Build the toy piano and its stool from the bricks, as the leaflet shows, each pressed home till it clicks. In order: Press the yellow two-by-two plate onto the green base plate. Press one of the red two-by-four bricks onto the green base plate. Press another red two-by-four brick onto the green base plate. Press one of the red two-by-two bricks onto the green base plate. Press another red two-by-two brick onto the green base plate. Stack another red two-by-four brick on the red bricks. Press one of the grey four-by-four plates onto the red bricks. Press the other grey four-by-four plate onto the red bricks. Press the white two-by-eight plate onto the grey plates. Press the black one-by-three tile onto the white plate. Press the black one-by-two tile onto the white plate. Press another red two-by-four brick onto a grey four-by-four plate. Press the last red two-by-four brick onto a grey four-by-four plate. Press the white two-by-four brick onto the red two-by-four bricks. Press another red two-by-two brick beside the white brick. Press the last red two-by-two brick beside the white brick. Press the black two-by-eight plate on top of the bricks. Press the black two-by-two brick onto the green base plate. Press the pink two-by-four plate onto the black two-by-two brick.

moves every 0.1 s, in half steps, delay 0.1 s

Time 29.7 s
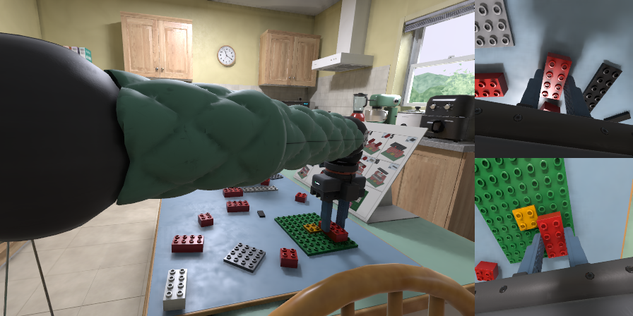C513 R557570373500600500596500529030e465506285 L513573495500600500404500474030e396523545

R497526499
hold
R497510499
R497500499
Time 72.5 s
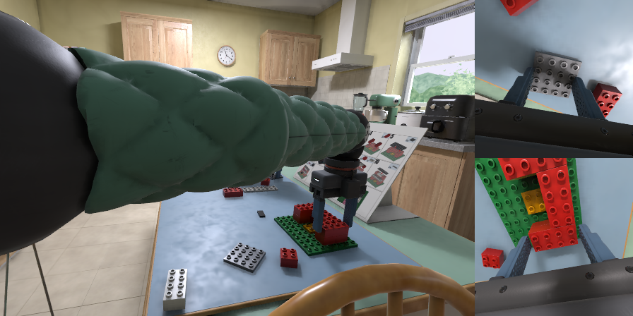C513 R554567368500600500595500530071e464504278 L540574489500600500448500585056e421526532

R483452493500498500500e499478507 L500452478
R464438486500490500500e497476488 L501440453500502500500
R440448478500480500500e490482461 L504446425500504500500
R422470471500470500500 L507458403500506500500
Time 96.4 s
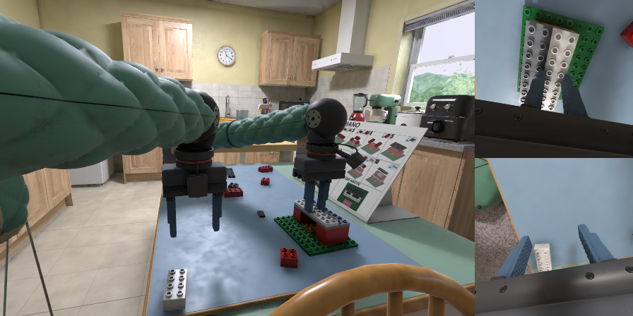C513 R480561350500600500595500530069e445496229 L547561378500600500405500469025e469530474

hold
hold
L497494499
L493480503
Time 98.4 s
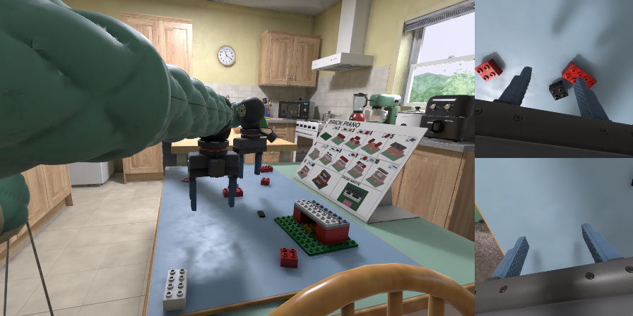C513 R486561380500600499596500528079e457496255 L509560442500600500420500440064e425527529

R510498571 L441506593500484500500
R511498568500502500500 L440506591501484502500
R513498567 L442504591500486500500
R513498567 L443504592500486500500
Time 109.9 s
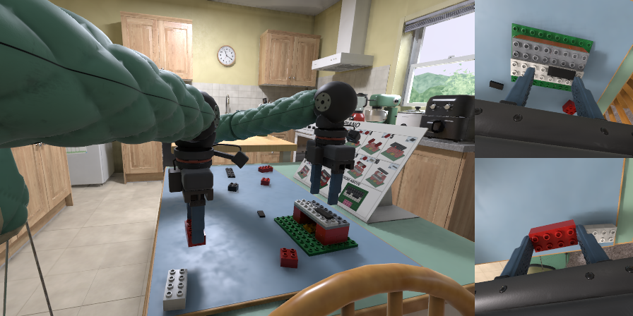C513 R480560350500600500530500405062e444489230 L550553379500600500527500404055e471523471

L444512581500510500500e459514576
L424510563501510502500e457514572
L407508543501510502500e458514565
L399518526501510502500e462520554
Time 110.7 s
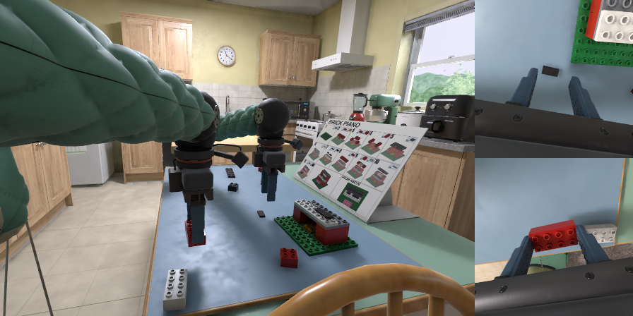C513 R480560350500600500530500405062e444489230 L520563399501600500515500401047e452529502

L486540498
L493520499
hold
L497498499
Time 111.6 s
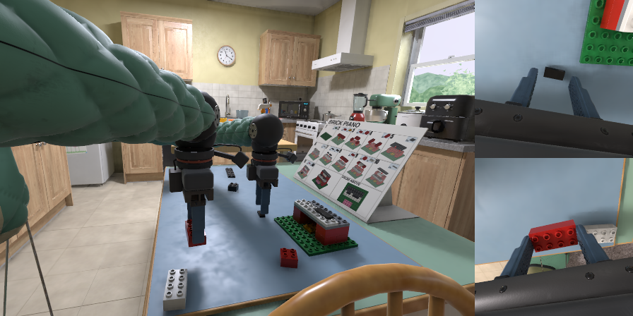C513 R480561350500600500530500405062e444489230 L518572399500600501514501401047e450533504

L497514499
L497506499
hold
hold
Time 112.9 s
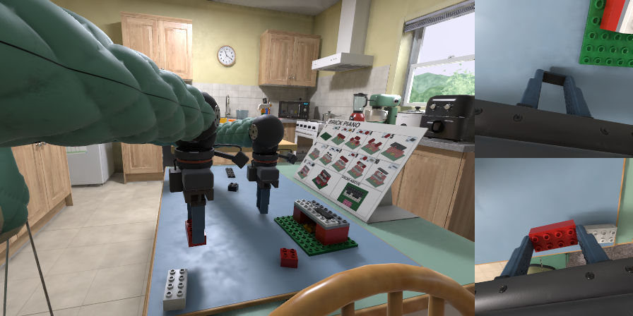C513 R480561350500600500530500405062e444489230 L519570399500600500515500401031e451533503

L562432472500488500500e546472444
L576450465500488500500e550478434
L582466463501486497500
L579480466501486497500
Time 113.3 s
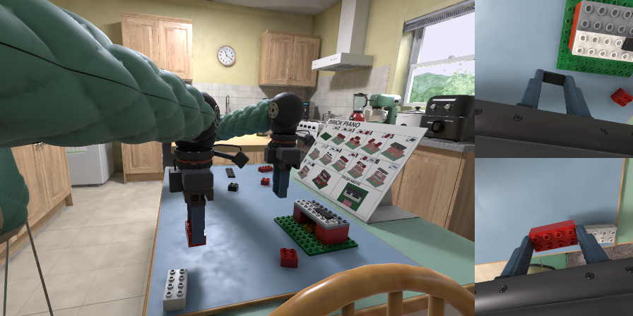C513 R480561350500600500530500405062e444489230 L531557393499600500522500402031e458527494

L571492468501486497500
L553504476500490500500
L531512485
L513512494499498498500
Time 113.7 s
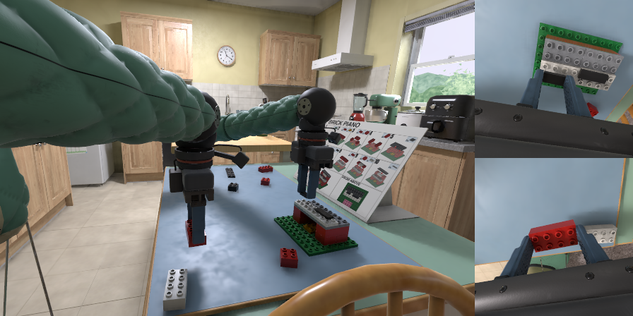C513 R480561350500600500530500405062e444489231 L545556387499600500530500405031e466526482

L501506497
hold
hold
hold
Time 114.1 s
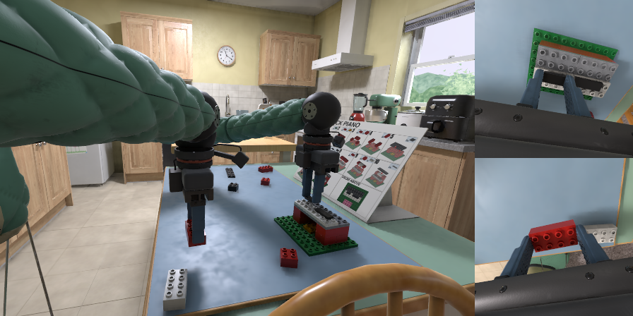C513 R480560350500600500530500405062e444489230 L547558387500600500531500405031e466527481

L496506495
L491512495502502499500
L489510496
hold
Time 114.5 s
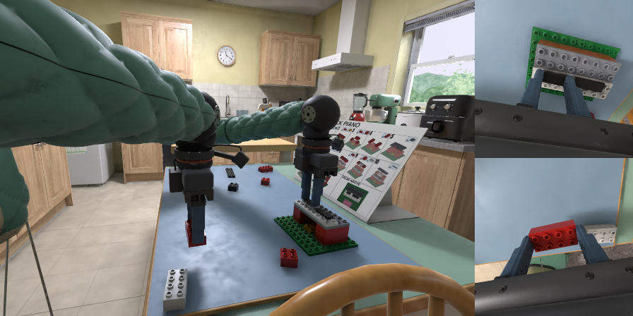C513 R480561350500600500530500405062e444489230 L547560386500600500530500405031e466528481

L496498495
L500498496
L499498498
L498498501
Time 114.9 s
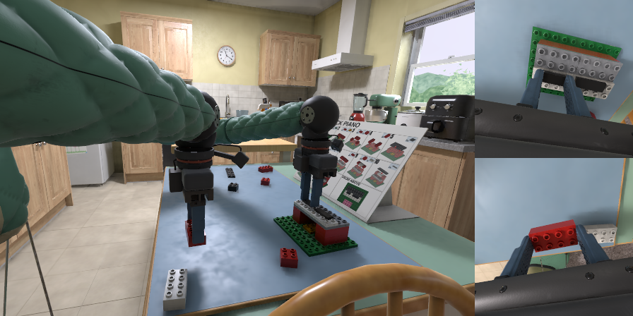C513 R480561350500600500530500405062e444489230 L546560386500600501530501405031e466528481

L498502501
L497506499
L497508499
hold
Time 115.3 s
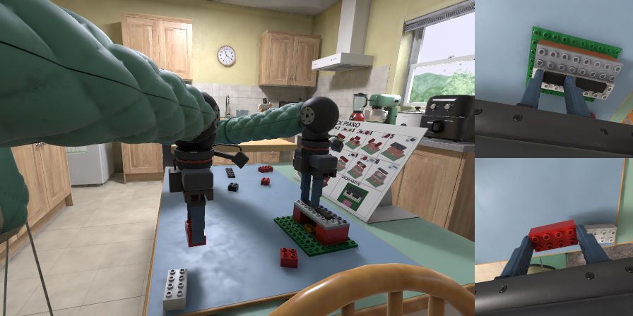C513 R480561350500600500530500405062e444489230 L546560386501600500530500405031e466528481

L497502499
L497498499
hold
L497498499500500500500
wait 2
L497498499500500500515
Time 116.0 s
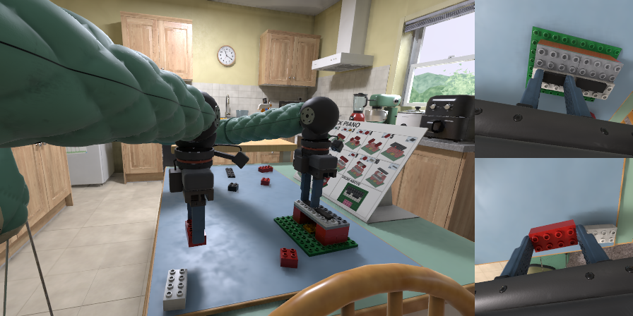C513 R480561350500600500530500405062e444489230 L546560386500600500530500405031e466528481

L497498499500500500508
hold
hold
L497490499
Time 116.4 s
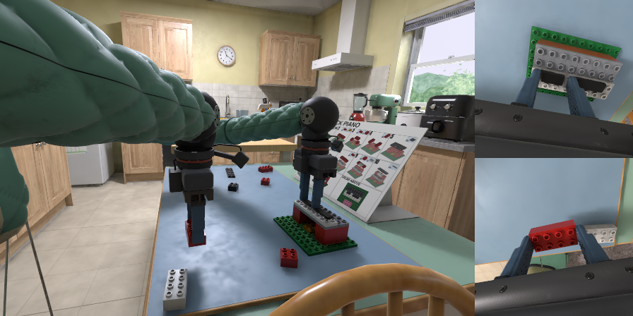C513 R480561350500600500530500405062e444489230 L546560386500600500530500405039e466528481

L497480499
L497474504e505488493
L493480512
L491492522
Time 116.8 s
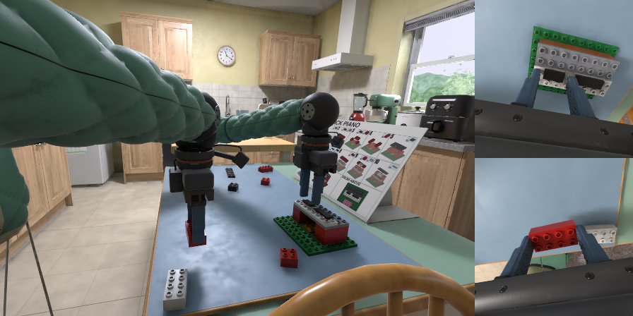C513 R480561350500600500530500405062e444489230 L546557387500600500530500405039e466527481

L488504526
L491512522
L494514510
L496514502
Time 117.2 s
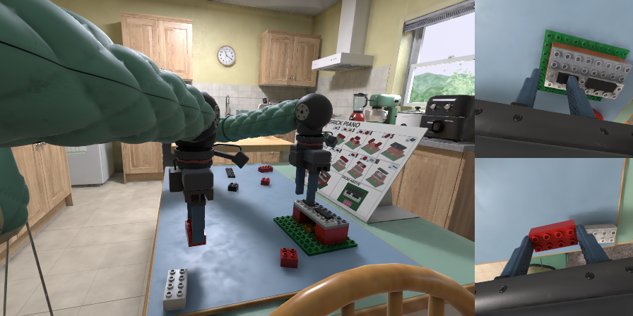C513 R480561351500600500530500405062e444489230 L545559392500600500530500405039e463527486

L496510497
L496504497
L497494499
R507496501 L496480502
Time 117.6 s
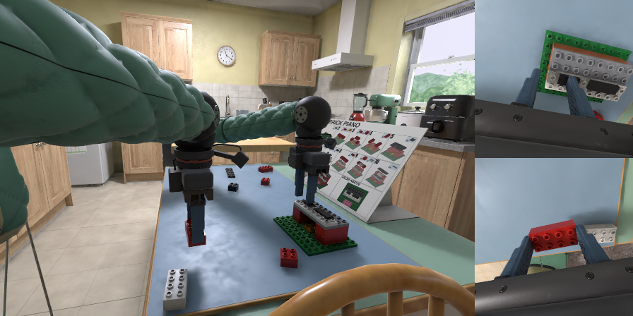C513 R480561350500600500530500405062e444489230 L545560392501600500530499405039e463528486

R521494506 L497466508
R544488512 L494460529
R566486521 L491466564500496500500
R585484528 L490478594e469490551
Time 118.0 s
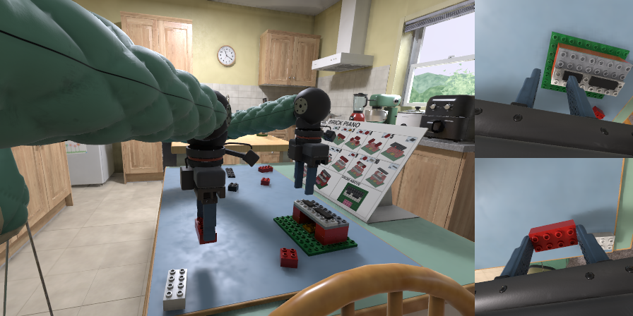C513 R487559352500600500530500405062e445489233 L544554396500600500531500405039e462526488

R590484530 L488492604500496500500
R594482528 L487500606500494500503
R591484527e529504564 L485506603500494500500
R592482524 L488504604500494500500
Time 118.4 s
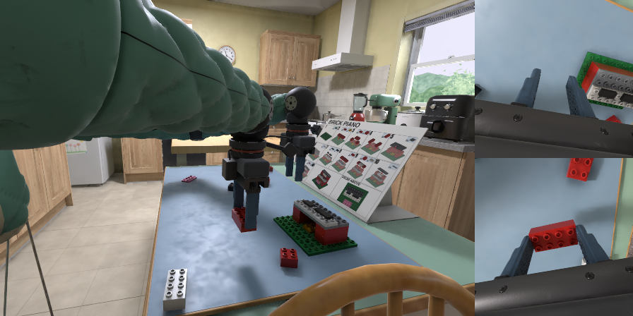C513 R506557358499600500530500405062e451490243 L543554418500600500534500406040e454524501

R593482526 L489502605502494499500
R591482527 L487504606502494499500e459500544
R594484528 L487506606501494502500e454496547
R593482526 L486506604500494500500
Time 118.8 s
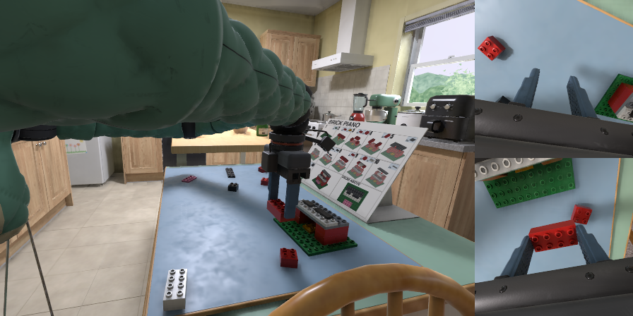C513 R525554364499600500530501405062e456489255 L541555440501600500538500408042e443524514

R593482526 L488506608500494500500
R591484527 L487504606500494500500
R593490526 L487504606501494502500
R583502524 L486504604501494502500
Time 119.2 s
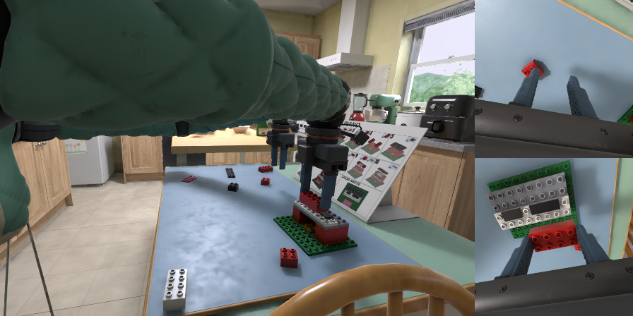C513 R545551369499600500530501405062e461491271 L539557462500600500542500409042e432524524

R567518519 L488506604502494499500e464496526
R546528513 L487506606502494499500e464492526
R522526505 L488504608502494499500
R504518500499498498500 L486504604500494500500
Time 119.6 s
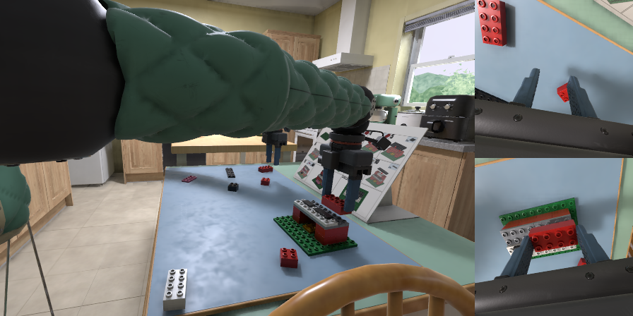C513 R558555373499600500530501405062e464495286 L537559484500600500546500411042e422522532

R498506496 L487504602500494500500
L489512596500494500500
L491518578
R499498498 L493522554502496499500
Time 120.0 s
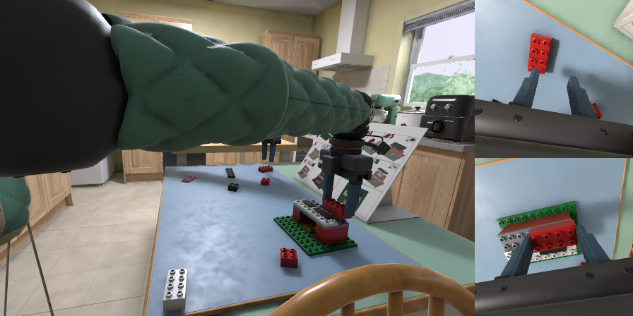C513 R558557373500600500531500405062e464497287 L536562505500600500549500413042e414522537

L494520529
L496514511
hold
hold
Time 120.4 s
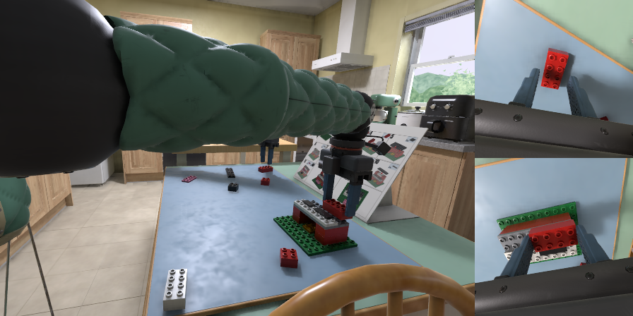C513 R558557373500600500531500405062e464497287 L535566511500600500551500414042e411523538

hold
hold
R493506499 L499506498
R488512497 L499514498
R486512498 L499520498
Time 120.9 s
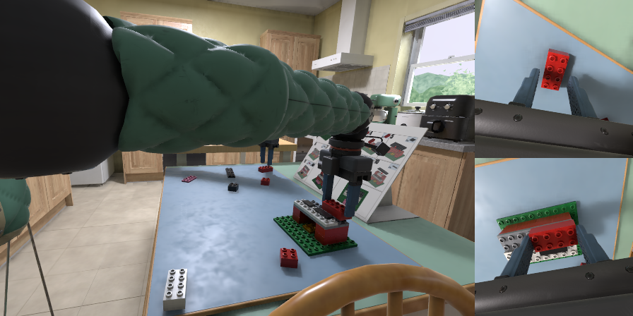C513 R558558373500600500531500405062e464497287 L535568511500600501551500414042e411523538

R490502498 L497514499
R496500497 L497506499
R500498496 L497500499499500498460
R499498498 L499496498500500500460
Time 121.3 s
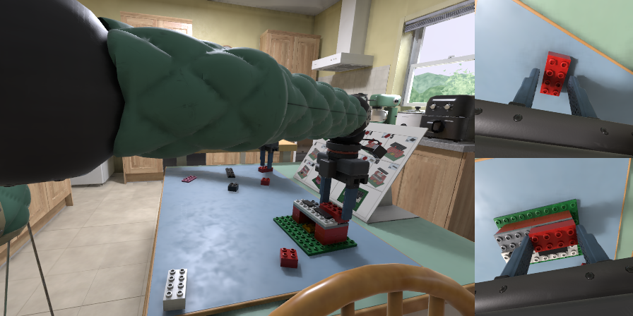C513 R557559373500600500531500405062e464498285 L535571511500600501551500414042e411524538

R498498501 L499496498500500500460
R497498499 L498496496500500500464
R496500497
R496512497
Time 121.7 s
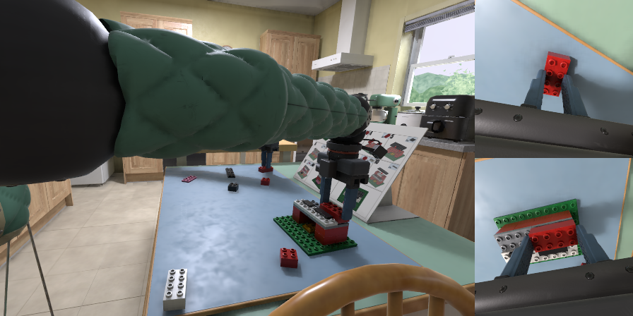C513 R557559373500600500531500405062e464498285 L535571511500600500551500414025e411524538

R497524499
R497528499
hold
R497512499
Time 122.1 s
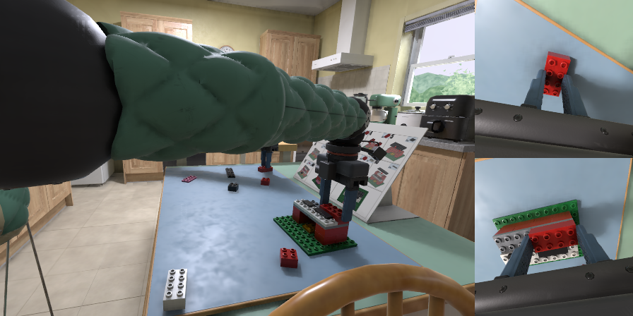C513 R557560373500600500531500405062e464499285 L535571511500600500551500414024e411524538

R497500499
R497498499
hold
hold
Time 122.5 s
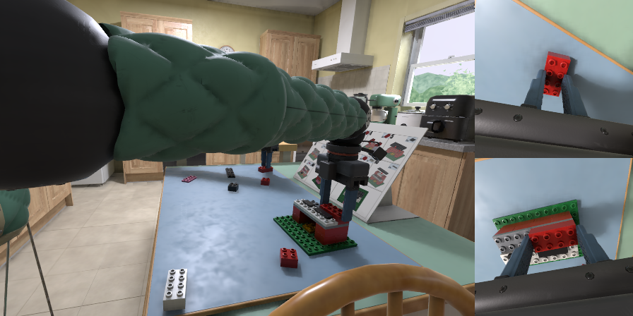C513 R557560373500600500531500405062e464499286 L535571511500600500551500414024e411524538

R497498499502500499514
R497498499500500500509
hold
hold
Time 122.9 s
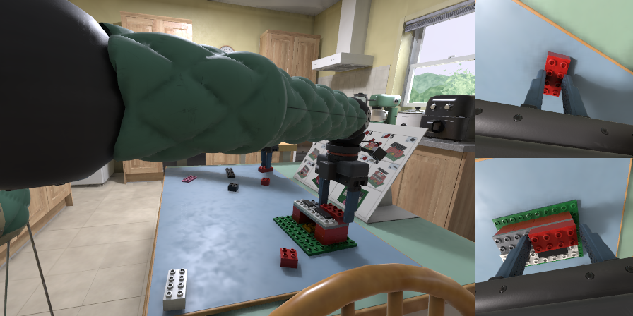C513 R557561373500600499531499405071e464498285 L535571511500600500551500414024e411524538

R496492497 L497494499
R494478496 L498480496
R488464493 L499462489
R465452479502502499500 L504442462500492500500
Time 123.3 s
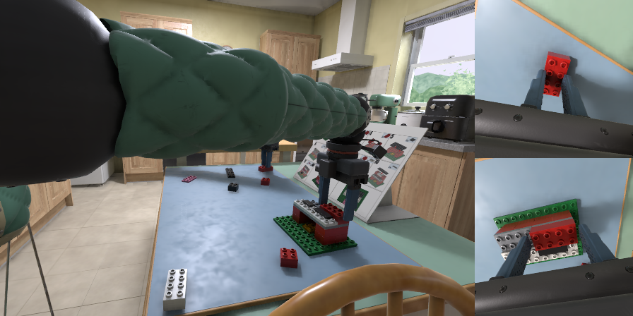C513 R557558373500600500531500405071e464498285 L535569511500600500551500414024e411524538

R438452463 L507436432500484500500
R418468451500504500500 L512448405500476500500
R410490448500504500508 L515468393500470500500e559502465
R408506449501506502500 L517484389500464500500
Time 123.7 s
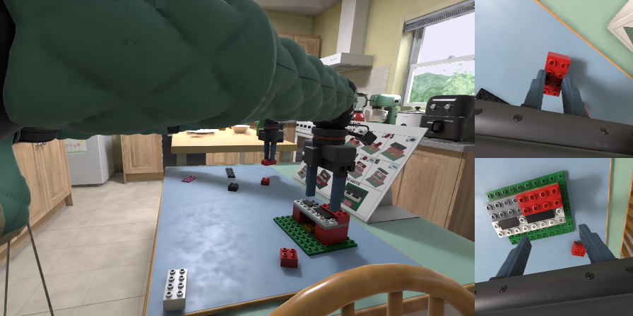C513 R544551366501600500529500404071e461492271 L537558496500600500561500421024e416523535

R408510449501506502500e478500422 L517486387500464500500
R406510448501506502500e477496425 L516488386500464500500
R403510447499504503500e476506427 L516488386499464498500
R402514445499504503500e476514432 L515488384497464499500
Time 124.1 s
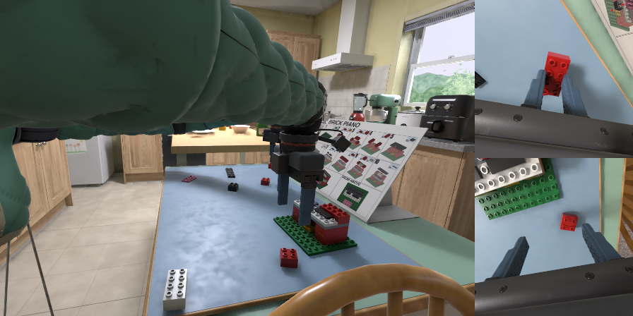C513 R525554356501600500525500403079e455490252 L541557473500600501580500440024e426522529

R408514447501506502500e472510433 L517486387498464501500e568520443
R408512447500506500500 L517488387500464500500
R408512447501506502500 L516490386500464500500
R405510446499506503500 L517488383500464500500
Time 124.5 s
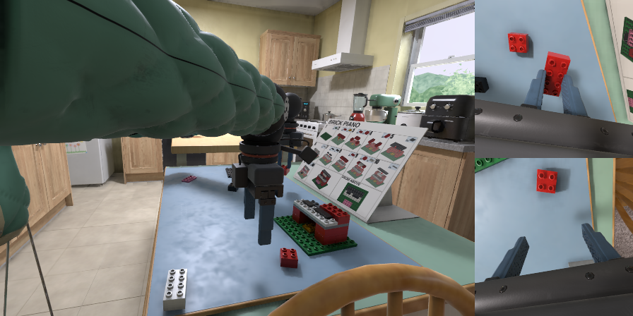C513 R506557345501600500522500402079e447490236 L544555450500600500593500462024e438524519

R406512448499506503500 L516488386500464500500
R406514448500506500500 L516488386500464500500e564504427
R410516448500506500500 L516488386499464498500
R420520454 L518486385499464498500
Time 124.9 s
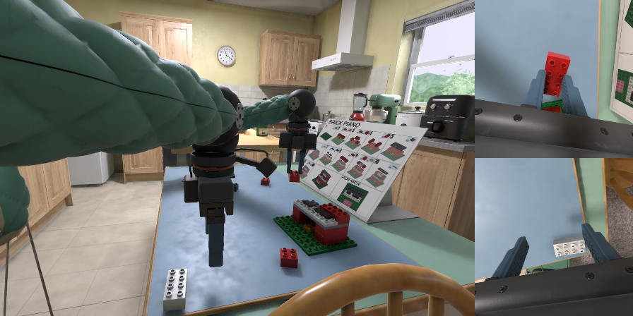C513 R488560335501600500517500402079e438491221 L547553427500600500599500487024e450526506

R437524466501504502500 L516488386500464500500
R461526479e489516481 L517490389500464500500e558504414
R479522488 L515494393499464498500e551502417
R491512495 L512500410501466497500
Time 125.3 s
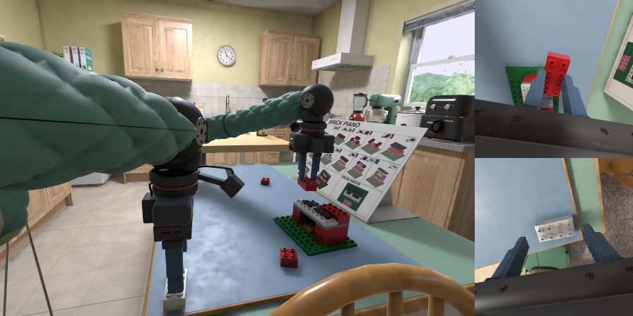C513 R477565329500600500515500401079e432493212 L551551404500600500599500513024e461526491

L508510425500470500500
L504514454500480500500
L501516475
L498510492
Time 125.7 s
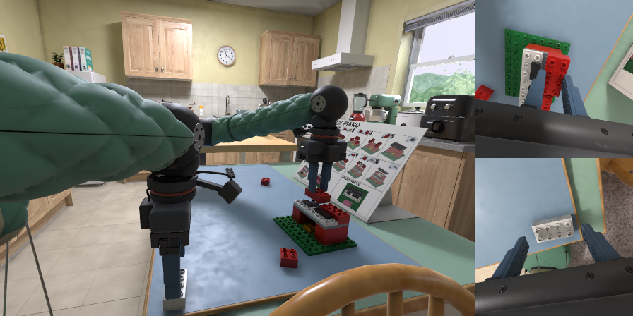C513 R476566329500600500515500401079e431493212 L553554390500600500595500531024e467527480

hold
L497496499500498500500
hold
hold
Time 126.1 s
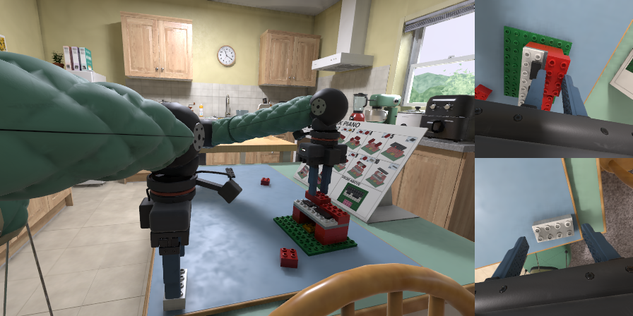C513 R476566329500600500515500401079e431493212 L553555390500600500595500531024e467528479

hold
hold
L498496501
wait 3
R497508499 L495506494
R497520499 L492512488
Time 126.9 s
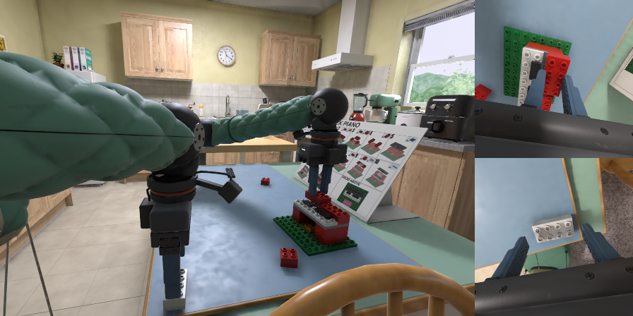C513 R476566329500600500515500401079e431493212 L553555390500600500595500531024e467528479

R497528499 L491510486
R497524499 L494500492
R497516499 L498500496
R498508501498500501460 L502498499
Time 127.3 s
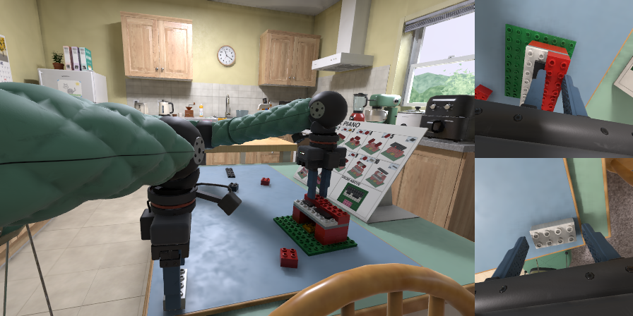C513 R476571329500600500515500401079e432496212 L552557388500600500595500531025e467529478

R498502501498500501460 L498498501
R500500500500500500460 L495500503
R499498498502500499460 L495512503
R497496499500500500490 L497522499
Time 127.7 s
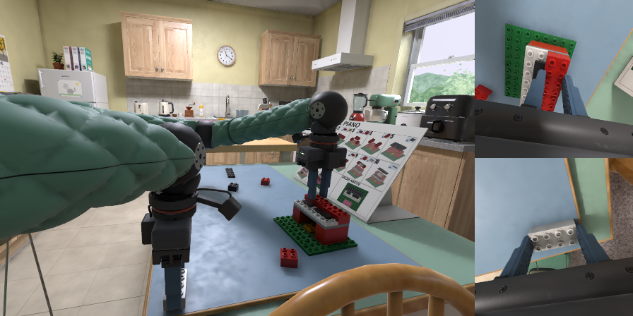C513 R476573329499600500515500401063e432497213 L552557388500600500595500531024e467529479

R497496499499500498490 L497528499
R500498500500500500490
L498512501
R500498500500500500500 L498500501e507498488
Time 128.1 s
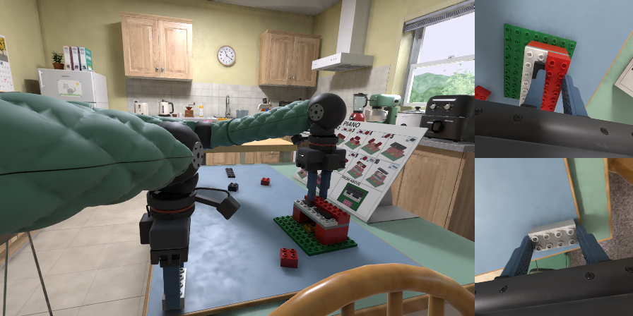C513 R476573329500600500515500401062e432497212 L552558388501600500595499531025e467530478

L498496501
hold
hold
L496496500502500499514
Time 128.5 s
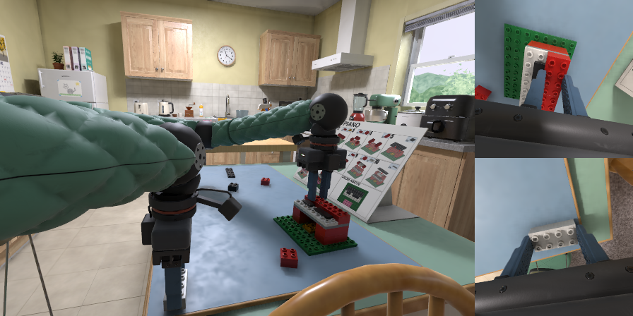C513 R476573329500600500515500401062e432497212 L552558388500600500595500531024e467529479

L496496500502500499509
hold
hold
R498496501 L498494501
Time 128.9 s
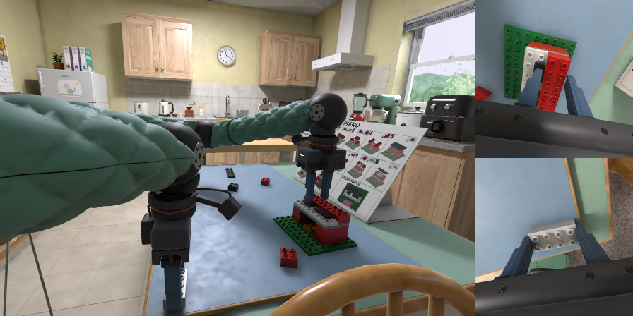C513 R476573329500600500515500401062e432497212 L552558388500600501595500531033e467529479

R504482503 L496482506
R511466508 L493470517
R534454524 L484466545500506500500
R555452540500498500500e536480551 L476474574500512500500
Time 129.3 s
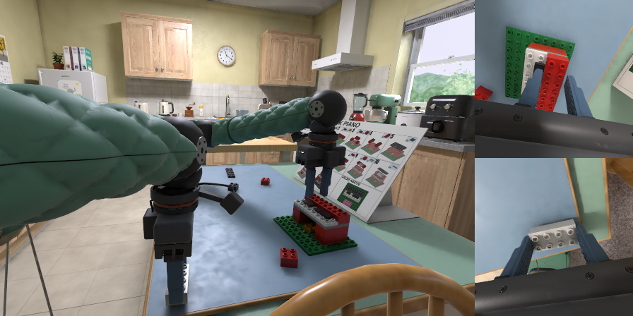C513 R477570330500600500515500401062e433496213 L551555390500600501595500531033e466528480

R573458554500494500500 L469490593498518501500
R579468557 L468504595498520501514e460504564
R582476558499494498500 L468510594500522500500e457506563
R583478556499494498500 L468508591500522500500e457506559
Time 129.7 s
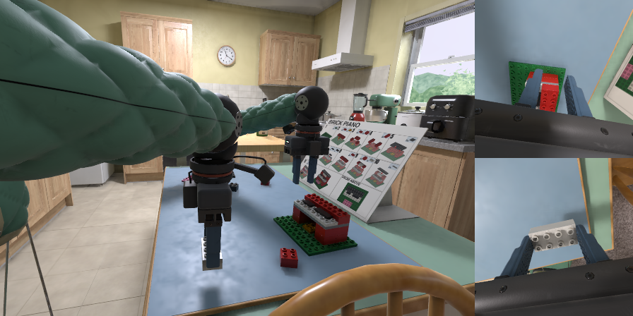C513 R491562339499600500518500402062e441492224 L546553407500600500598500520033e459528494

R583478556501494497500 L468508594500522500500e455508558
R583478556502496499500 L469508593500522500500e452504557
R583476557502494499500 L468510594500522500500
R583478557 L468510594501522502500
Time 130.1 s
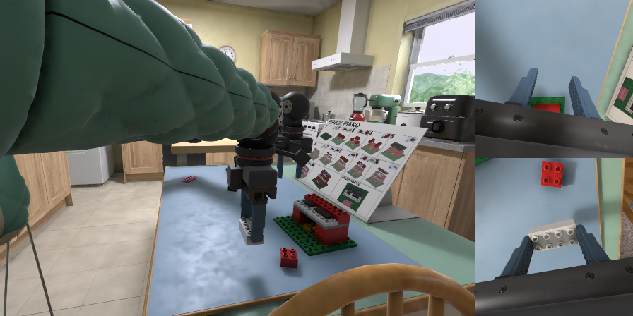C513 R509558351499600500522500402062e449490239 L541556426501600500600500505047e448528508

R583478556499494498500 L468510591501522502500
R583478556499494498500 L468510591500522500500
R583476557501494497500 L468510594500522500500
R581478556501496497500 L469512588500522500500e448494543
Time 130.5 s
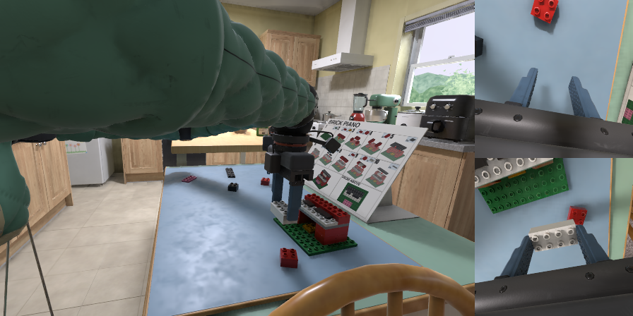C513 R527554363499600499526500403062e457491257 L535559446500600500599500489047e435528521

R580478555501496497500 L474518575502520499500e457496534
R582482554501494497500 L478522564502518499500
R572490547501494497500 L483524539500512500500
R557500539499496498500 L491518518500506500500
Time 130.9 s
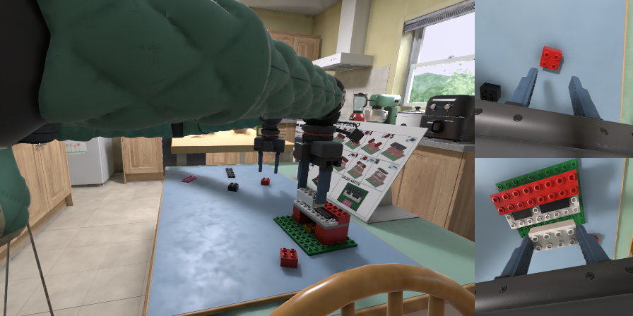C513 R544550374499600500529500404062e462492277 L530563463501600500597500474047e424527530

R536510525499498498500 L495510504
R519514511
R504508500
R499500498
